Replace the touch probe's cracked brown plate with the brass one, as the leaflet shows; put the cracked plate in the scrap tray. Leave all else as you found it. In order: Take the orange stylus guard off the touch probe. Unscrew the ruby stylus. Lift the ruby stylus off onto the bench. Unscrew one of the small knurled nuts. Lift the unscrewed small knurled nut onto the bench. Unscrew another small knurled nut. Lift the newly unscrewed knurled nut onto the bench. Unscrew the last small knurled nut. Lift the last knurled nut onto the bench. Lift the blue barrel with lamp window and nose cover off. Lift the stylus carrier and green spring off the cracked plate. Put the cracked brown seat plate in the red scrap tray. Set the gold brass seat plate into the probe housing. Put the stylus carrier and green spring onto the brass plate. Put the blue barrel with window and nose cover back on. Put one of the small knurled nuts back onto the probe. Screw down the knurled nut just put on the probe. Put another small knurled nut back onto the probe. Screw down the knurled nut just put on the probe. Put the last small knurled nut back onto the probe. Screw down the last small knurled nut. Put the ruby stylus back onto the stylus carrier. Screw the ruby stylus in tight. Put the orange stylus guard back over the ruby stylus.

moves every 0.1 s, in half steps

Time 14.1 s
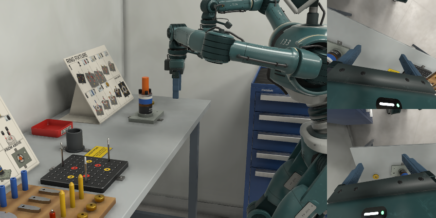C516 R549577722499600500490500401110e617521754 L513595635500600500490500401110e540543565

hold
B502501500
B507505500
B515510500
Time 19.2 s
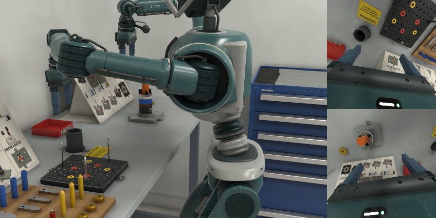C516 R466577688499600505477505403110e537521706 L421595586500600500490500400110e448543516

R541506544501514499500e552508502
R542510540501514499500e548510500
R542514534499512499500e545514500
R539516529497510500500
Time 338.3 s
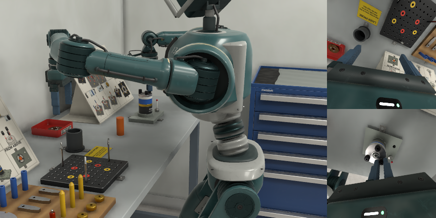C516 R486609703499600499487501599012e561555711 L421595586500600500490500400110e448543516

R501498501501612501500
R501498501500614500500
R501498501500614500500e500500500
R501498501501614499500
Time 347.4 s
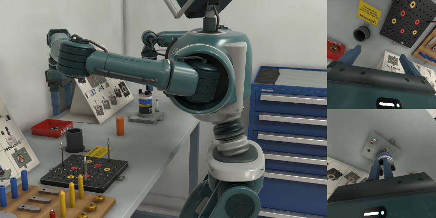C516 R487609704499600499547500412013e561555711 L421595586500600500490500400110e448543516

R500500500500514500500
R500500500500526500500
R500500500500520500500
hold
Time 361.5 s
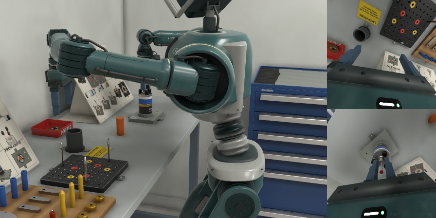C516 R482607699499600499433499426019e556556713 L421595586500600500490500400110e448543516

hold
R500500500500506500500
R500500500500542500500
R500500500501580501500e499506501
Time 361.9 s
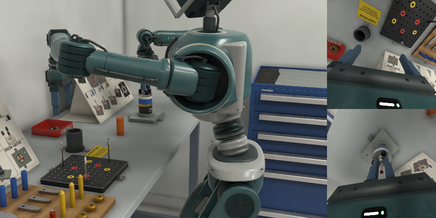C516 R482607700499600499419499441017e556556713 L421595586500600500490500400110e448543516

R500500500501600501500
R500500500500604500500
R500500500500606500500
R500500500500606500500
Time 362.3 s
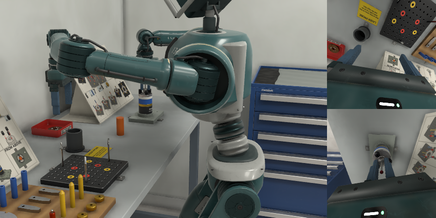C516 R482607699499600500401500513017e556556713 L421595586500600500490500400110e448543516

R500500500501604501500
R500500500501604501500e501504501
R500500500501606501500
R500500500500606500500
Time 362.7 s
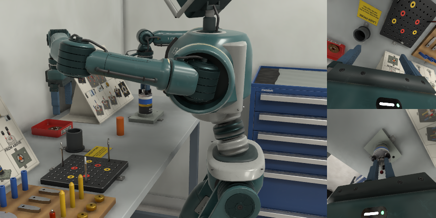C516 R482607699499600500438500578017e556556713 L421595586500600500490500400110e448543516

R501500501500606500500
R501500501500604500500
R500500500501604501500e501504501
R500500500501606501500
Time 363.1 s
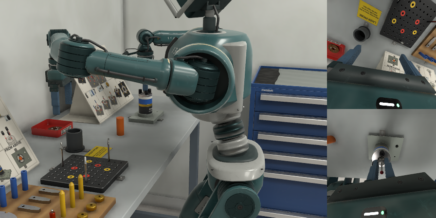C516 R482607699499600500509500600017e556556713 L421595586500600500490500400110e448543516

R500500500501604501500
R500500500500606500500
R500500500500606500500
R500500500501606501500
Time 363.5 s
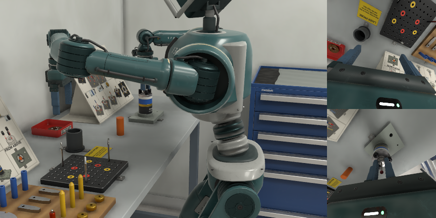C516 R482607700499600499576501565018e556555713 L421595586500600500490500400110e448543516

R500500500501604501500e499506501
R500500500500604500500
R500500500500606500500
R500500500500606500500
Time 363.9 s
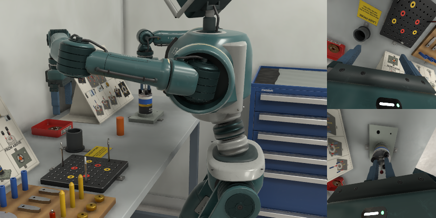C516 R482607699499600500600501494018e556556713 L421595586500600500490500400110e448543516

R500500500500604500500
R501500501500606500500
R501500501500606500500e499504501
R500500500500598500510
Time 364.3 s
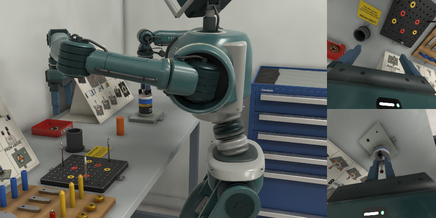C516 R483607700499600499568500427019e557556712 L421595586500600500490500400110e448543516

R499500499500562500500
hold
R500500500500504500500
R500500500500494500500
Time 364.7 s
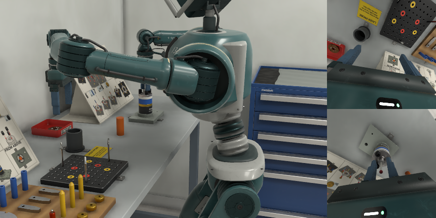C516 R482607699499600499553500415028e556556713 L421595586500600500490500400110e448543516

R500500500500458500500
R500500500500418500500
R500500500500398500500
R500500500501396499500
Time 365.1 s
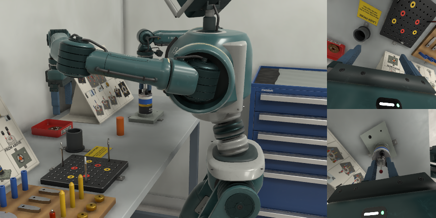C516 R482607699499600499591501459028e556555713 L421595586500600500490500400110e448543516

R500500500501396499500e499506501
R500500500500396500500
R500500500499394499500
R500500500499394499500
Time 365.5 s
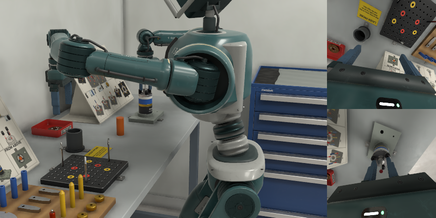C516 R482607699499600500594501534028e556556713 L421595586500600500490500400110e448543516

R500500500500396500500
R500500500500396500500e499506501
R500500500500394500500
R499500501500394500500
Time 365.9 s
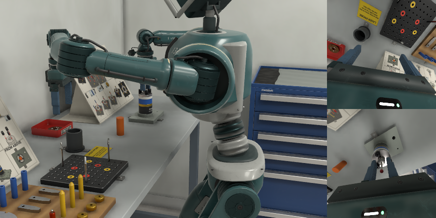C516 R482607699499600499544501590028e556556713 L421595586500600500490500400110e448543516

R500500500500396500500
R500500500500396500500
R500500500500396500500
R500500500501396499500e497508503
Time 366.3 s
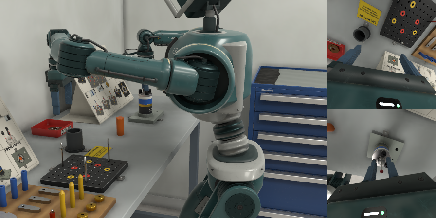C516 R482607700499600500470500595028e556556713 L421595586500600500490500400110e448543516

R500500500501394499500
R500500500499394499500
R501500501499394499500
R500500500500396500500
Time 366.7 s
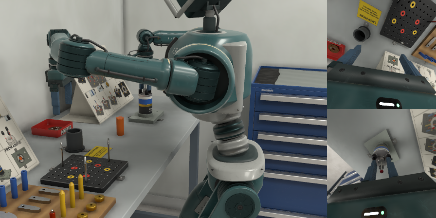C516 R482607700499600500412499547028e556556713 L421595586500600500490500400110e448543516

R500500500500396500500
R500500500500396500500
R500500500500394500500e499506501
R500500500500394497500
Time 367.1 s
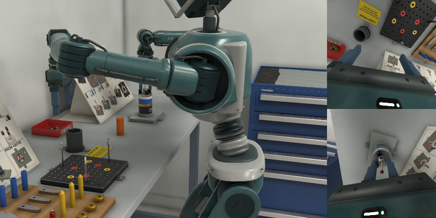C516 R482607699499600499404499472028e556556713 L421595586500600500490500400110e448543516

R500500500501396499500
R500500500500404500500
R500500500500438500500
hold
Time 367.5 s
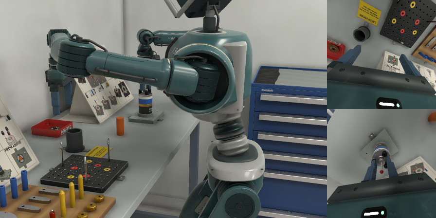C516 R482607700499600500433499426028e556556713 L421595586500600500490500400110e448543516

R500500500500496500500
hold
hold
R500500500500500500472
hold
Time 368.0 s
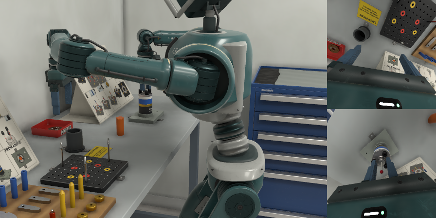C516 R482607700499600500434499425023e556556713 L421595586500600500490500400110e448543516

hold
hold
R500500500500508500500
R500500500500544500500
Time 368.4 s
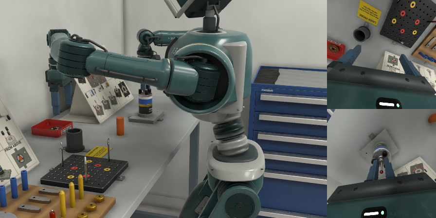C516 R482607700499600500432499427018e556556713 L421595586500600500490500400110e448543516

R500500500500582500500
R500500500500600500500e499502501
R500500500500604500500
R500500500500606500500
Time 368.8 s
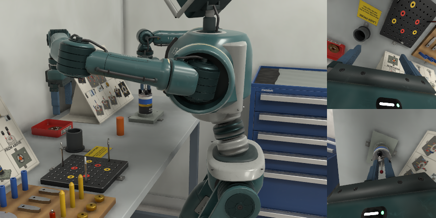C516 R482607700499600500401499484017e556556713 L421595586500600500490500400110e448543516

R500500500501606501500
R500500500501604501500e501504501
R500500500501604501500
R500500500500604500500
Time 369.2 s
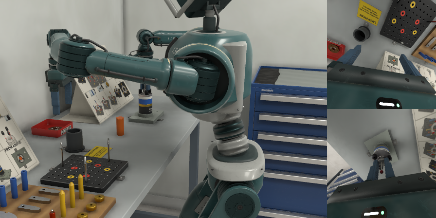C516 R482607699499600500418499557017e556556713 L421595586500600500490500400110e448543516

R500500500500606500500
R500500500501606501500
R500500500501604501500e504504501
R500500500500604503500
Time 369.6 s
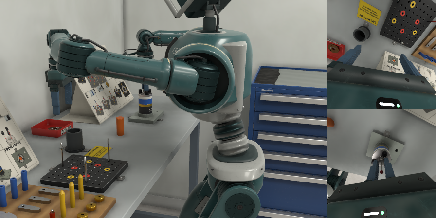C516 R482607699499600500481500598017e556556713 L421595586500600500490500400110e448543516

R500500500500604500500
R500500500500606500500
R500500500500606500500
R500500500501606501500
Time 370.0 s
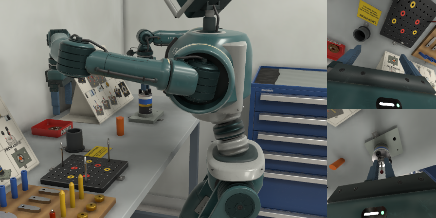C516 R482607699499600499554501584017e556556713 L421595586500600500490500400110e448543516

R500500500501604501500e501504501
R501500501500604500500
R500500500500606500500
R500500500500606500500
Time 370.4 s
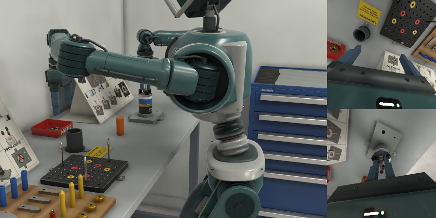C516 R482607700499600499597501523017e556556713 L421595586500600500490500400110e448543516

R500500500500604500500
R500500500500604500500e499504501
R500500500500604500500
R500500500500606500500
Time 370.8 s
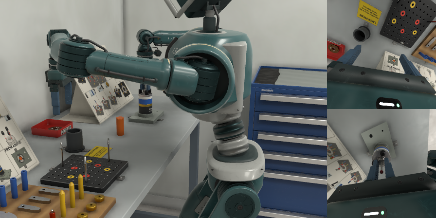C516 R482607699499600500586501449017e556556713 L421595586500600500490500400110e448543516

R500500500500600500511
R500500500500562500500
R500500500500524500500
R500500500
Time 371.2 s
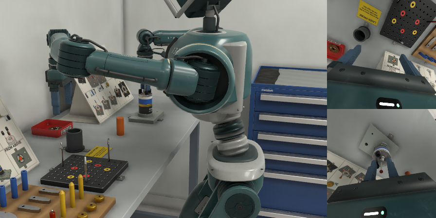C516 R482607700499600499553500415028e556555713 L421595586500600500490500400110e448543516

R500500500500492500500
R500500500500456500500
R500500500500418500500e501506501
R500500500500400500500
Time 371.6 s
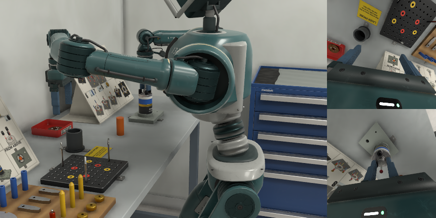C516 R482607700499600500576500435028e556556713 L421595586500600500490500400110e448543516

R500500500500396500500
R500500500501396499500
R500500500500394500500
R500500500500394500500
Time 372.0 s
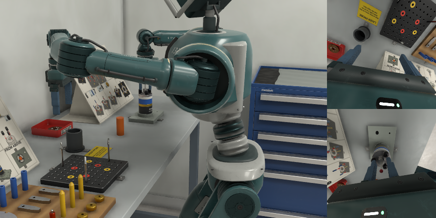C516 R482607700499600500600501506028e556555713 L421595586500600500490500400110e448543516

R500500500500396500500e499508501
R500500500501394499500
R500500500501394499500
R500500500499396499500
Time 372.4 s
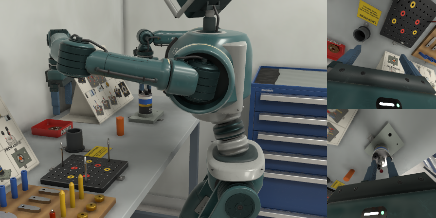C516 R482607700499600500568501574028e556556713 L421595586500600500490500400110e448543516

R500500500499396499500
R500500500500396500500
R500500500500394500500
R500500500500396500500e501506501
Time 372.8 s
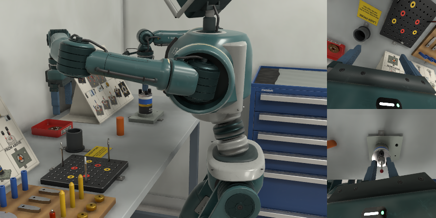C516 R482607700499600500497500600028e556555713 L421595586500600500490500400110e448543516

R500500500500396500500
R500500500500394500500
R500500500500394497500
R500500500500396497500
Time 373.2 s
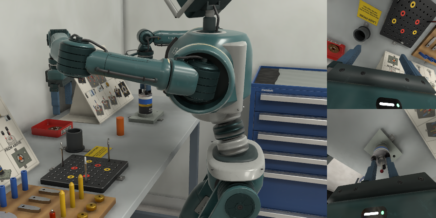C516 R482607700499600500429500570028e556556713 L421595586500600500490500400110e448543516

R500500500500396500500
R500500500500396500500e501506501
R500500500500396500500
R500500500499394499500
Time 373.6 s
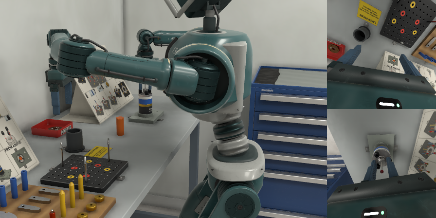C516 R482607699499600500400499501028e556556713 L421595586500600500490500400110e448543516

R500500500499394499500
R500500500500394500500
R500500500500402500500
R500500500501438499500
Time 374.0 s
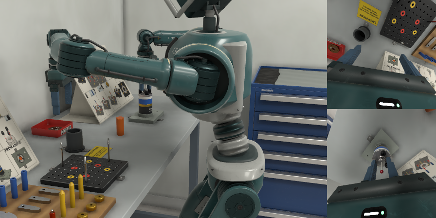C516 R482607700499600499426499432028e556556713 L421595586500600500490500400110e448543516

hold
hold
R500500500500500500500
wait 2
R500500500500500500472
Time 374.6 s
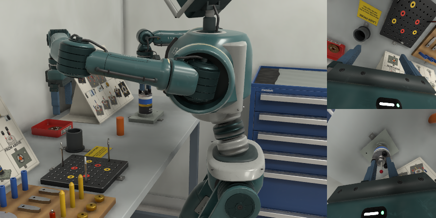C516 R482607700499600500434499425028e556556713 L421595586500600500490500400110e448543516

hold
hold
hold
R500500500500508500500e499506501
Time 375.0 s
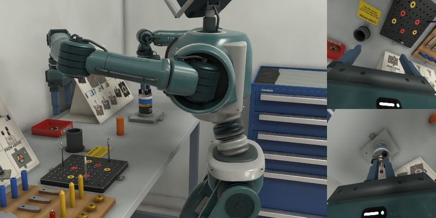C516 R482607700499600500433500426018e556556713 L421595586500600500490500400110e448543516

R500500500500544500500e501508501
R500500500499582501500
R500500500499600501500
R500500500501604501500
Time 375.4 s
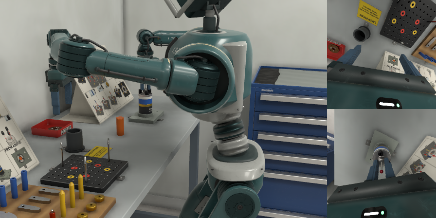C516 R482607700499600499403499475018e556556713 L421595586500600500490500400110e448543516

R500500500501606501500
R500500500500604500500
R500500500499604501500e501506501
R500500500501604501500
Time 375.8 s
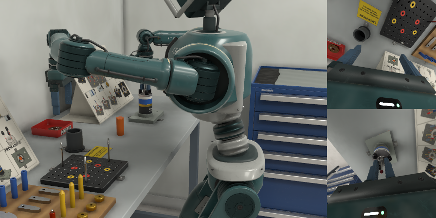C516 R482607699499600499413500549018e556556713 L421595586500600500490500400110e448543516

R500500500501606501500
R500500500500606500500
R500500500500604500500
R500500500501604501500
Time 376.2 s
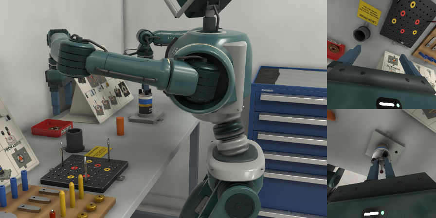C516 R482607699499600499471500596018e556556713 L421595586500600500490500400110e448543516

R500500500501606501500
R500500500500606500500e499504501
R501500501500606500500
R501500501501606501500
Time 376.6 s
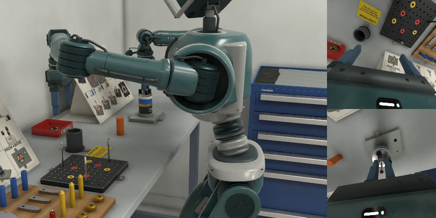C516 R482607699499600499546501589018e556556713 L421595586500600500490500400110e448543516

R501500501501604501500
R500500500500604500500
R500500500501606499500e494504503
R500500500501606499500
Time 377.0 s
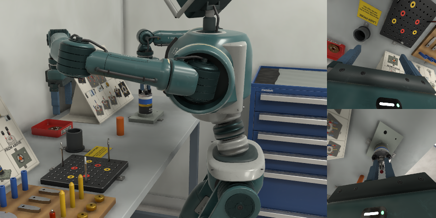C516 R482607699499600500595501532018e556556713 L421595586500600500490500400110e448543516

R501500501500604500500
R500500503500606500500
R500500500500606500500
R500500500500604500500e499504501
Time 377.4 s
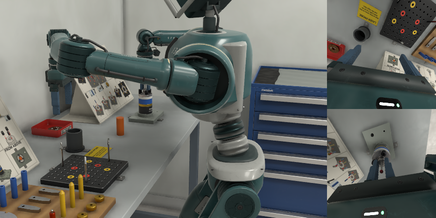C516 R482607699499600500590501457018e556555713 L421595586500600500490500400110e448543516

R500500500500604500500
R500500500500598500500
R500500500500564500500
R500500500500528500500
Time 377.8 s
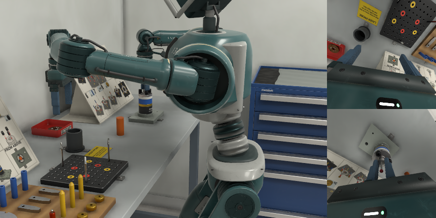C516 R482607700499600500554500416018e556555713 L421595586500600500490500400110e448543516

hold
hold
R501500499500500500510
hold
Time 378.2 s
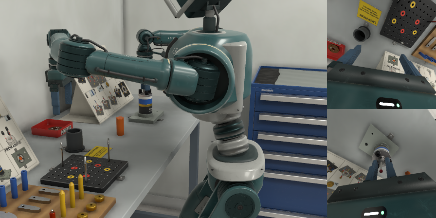C516 R482607699499600500553500415027e556555713 L421595586500600500490500400110e448543516

R500500500
hold
R500498500
R500484500
R500466500
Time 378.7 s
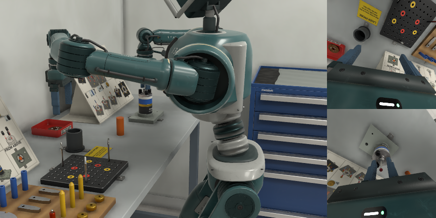C516 R482605699499600500553500415028e556555713 L421595586500600500490500400110e448543516

R500454500
R500448500
R499444499500492500500
R497444494500480500500
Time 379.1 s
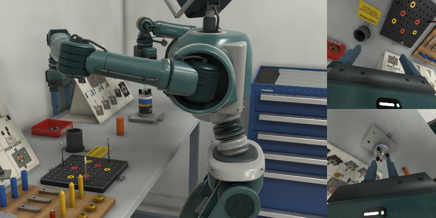C516 R482594699499600500557500418028e555556713 L421595586500600500490500400110e448543516

R493456482500460500500
R485474465500440500515
R475504446500430500500
R469532432501428499500
